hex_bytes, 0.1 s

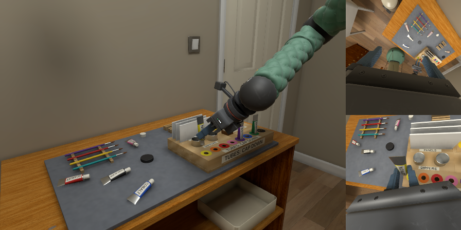R 87 270 637, -59 68 44, 60 0 80, 22. L -304 -222 533, 0 100 0, 45 0 89, 110. Camera 403, -1 31 95, 100 3 0

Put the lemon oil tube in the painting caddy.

79F83982E800849802D24800803800800800801000
